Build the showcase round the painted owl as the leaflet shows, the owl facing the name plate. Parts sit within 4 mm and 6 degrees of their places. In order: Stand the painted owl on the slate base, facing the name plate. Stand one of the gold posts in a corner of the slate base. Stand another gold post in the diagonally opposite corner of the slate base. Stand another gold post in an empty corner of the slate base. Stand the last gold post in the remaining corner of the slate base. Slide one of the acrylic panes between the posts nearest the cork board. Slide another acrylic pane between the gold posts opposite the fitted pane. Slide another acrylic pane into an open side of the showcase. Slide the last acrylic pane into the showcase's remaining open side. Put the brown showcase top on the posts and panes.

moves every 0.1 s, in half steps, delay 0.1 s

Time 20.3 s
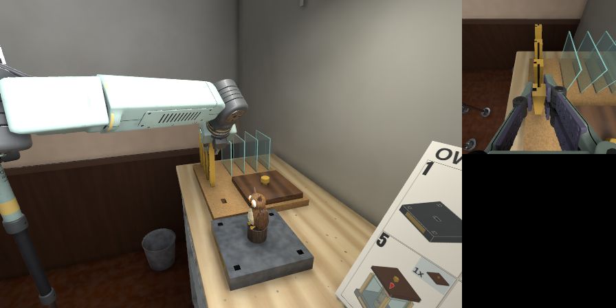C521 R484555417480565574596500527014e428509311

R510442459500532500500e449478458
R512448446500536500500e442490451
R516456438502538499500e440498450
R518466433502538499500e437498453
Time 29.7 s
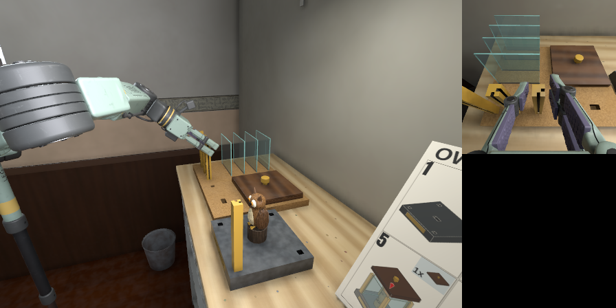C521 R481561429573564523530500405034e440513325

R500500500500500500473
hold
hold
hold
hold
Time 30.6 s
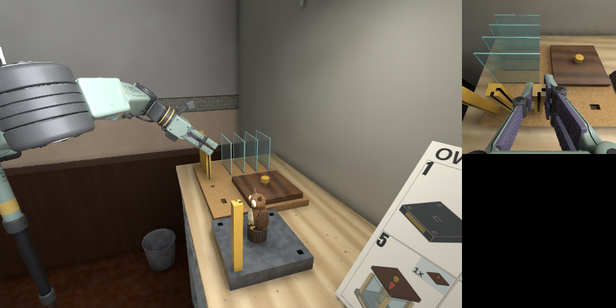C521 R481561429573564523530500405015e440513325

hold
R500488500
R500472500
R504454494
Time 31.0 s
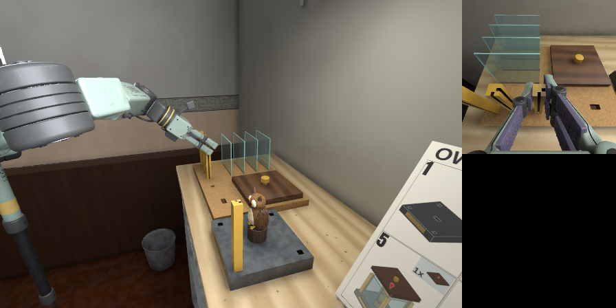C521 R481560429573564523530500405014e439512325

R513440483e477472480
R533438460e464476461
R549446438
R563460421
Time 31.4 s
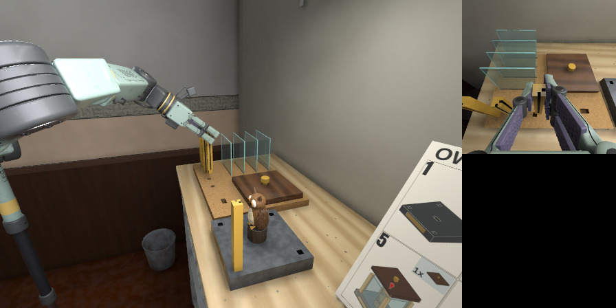C521 R484550425573565523530500405014e435508321

R571476412
R571494414499502498500
R571506414
R571514414
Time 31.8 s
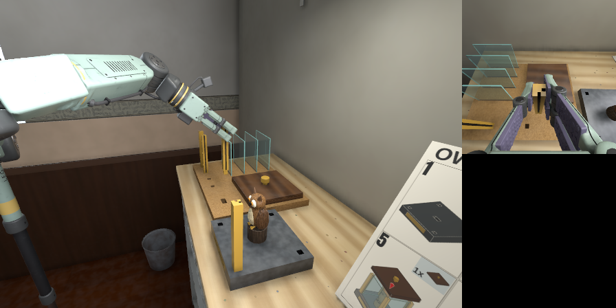C521 R500544406573564522529500404014e424513306

R571520412500502500500
R569524415
R568526417e480528477
R565526422500502500500e483524480
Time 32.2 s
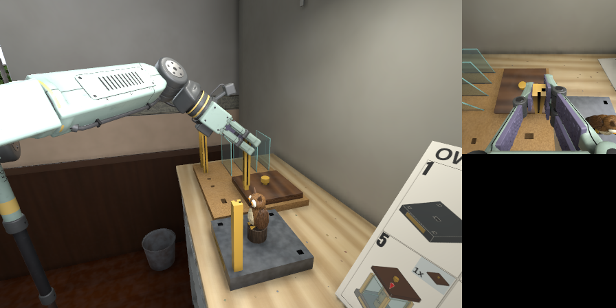C521 R513548390573564522529500404014e420518300

R560522430e486524483
R541516451e493516492
R526510469
R512504486
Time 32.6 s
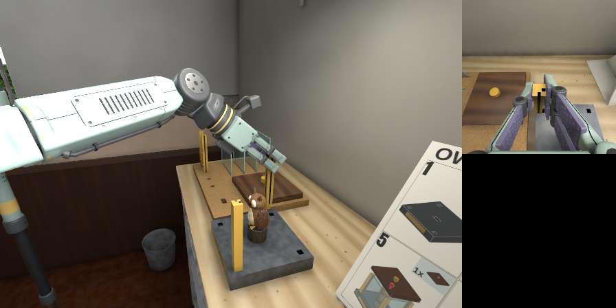C521 R525553375573564522528500404014e417523297

hold
hold
hold
R498502501
R498506501
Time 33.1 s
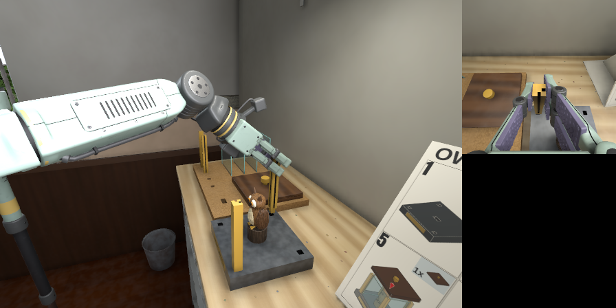C521 R526553374573564521528500404014e417524297

R498510501
R498512501
R498512501
R500512500
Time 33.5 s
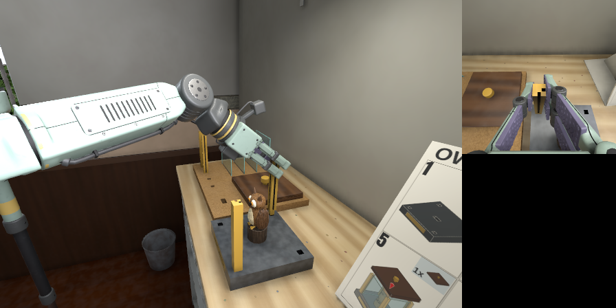C521 R525555374573565521528500404014e417525297

R500512500
R500512500
R500512500
R500512500
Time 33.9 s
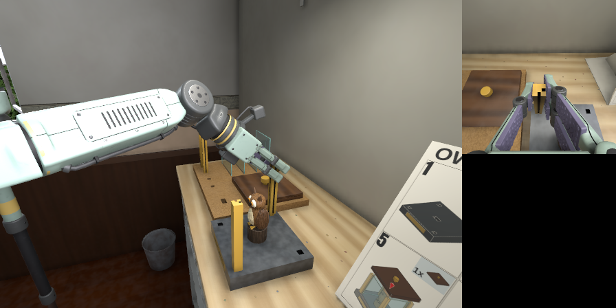C521 R525558374574564521528500404014e417526297

R500508500
hold
hold
R500504500500502500519
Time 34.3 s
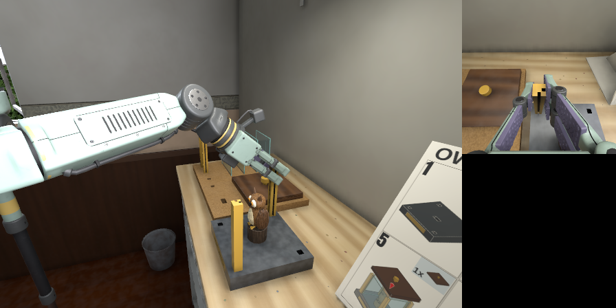C521 R525559374574564521528500404014e417527297

hold
hold
hold
R500498500
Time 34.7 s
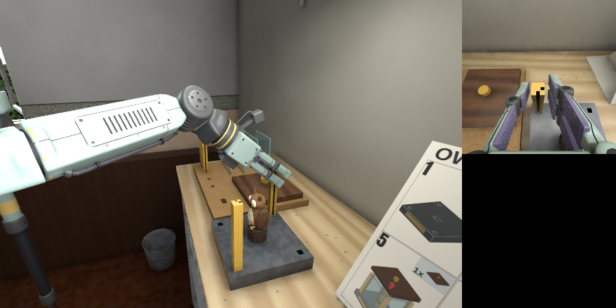C521 R525559374574564521527500404034e417527297

hold
hold
hold
hold
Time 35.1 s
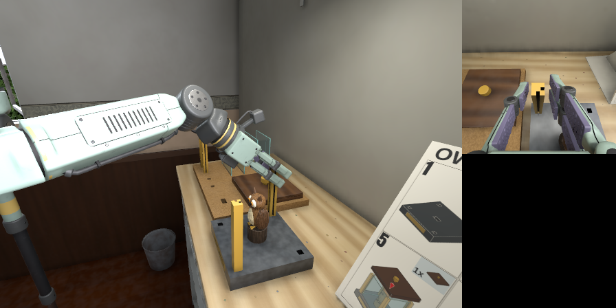C521 R525559374574564521527500404034e417527297

hold
hold
hold
R500488500
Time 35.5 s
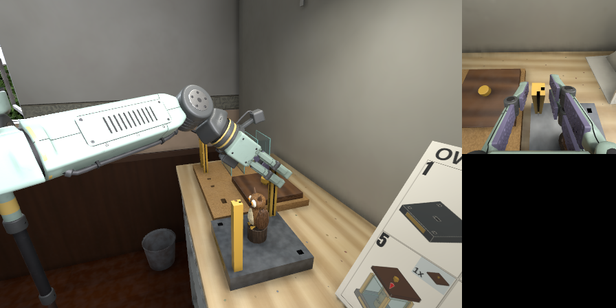C521 R525559374574564521527500404034e417527297

R500472500
R500448500
R497428503
R485424518
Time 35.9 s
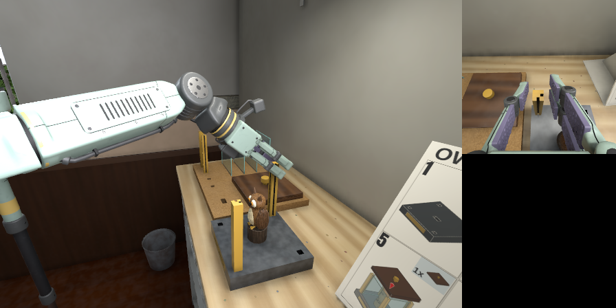C521 R525552374574564521527500404034e417524297

R469434535500498500500
R449452556
R435468571e505462515
R428482582e509460520
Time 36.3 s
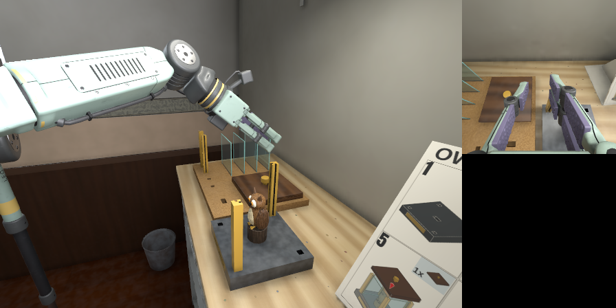C521 R518539383574564521528500404034e417516299

R428490584
R431496585
R433500587
R437506592
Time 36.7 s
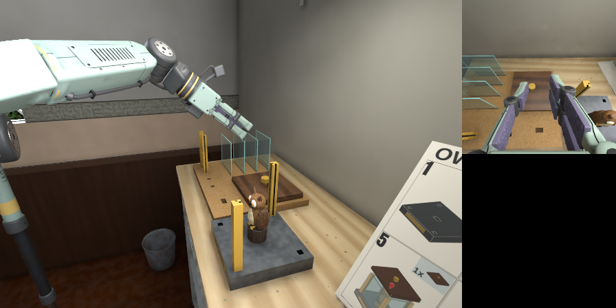C521 R503537400574564521528500404034e420509304

R440508593500498500500e549492554
R444512594e559510561
R445514596501498502500e559502571
R448516599
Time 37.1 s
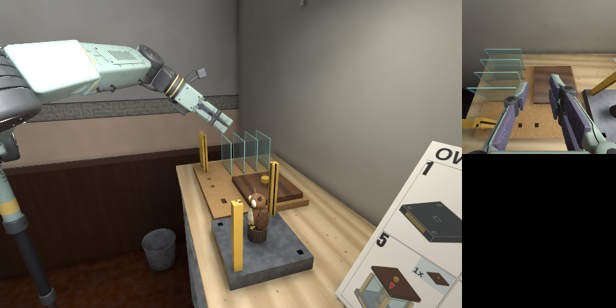C521 R491539420574564522529500404034e430506315

R450518598e556502589
R450522598500498500500e558520597
R451524596e551518599
R455522588
